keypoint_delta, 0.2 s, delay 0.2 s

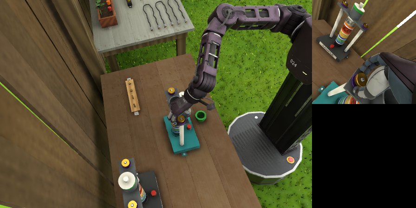R 15 805 447, 0 100 -1, -95 0 -32, 38, tips 12 14 104, 20 65 105, 5 65 105, -9 34 55, -18 33 50. Base. Camera 1099, -9 83 55, 99 10 0

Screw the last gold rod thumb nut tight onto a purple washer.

R471499481496500500505500502t501501500i500500500m500500500l500500500 B500500500
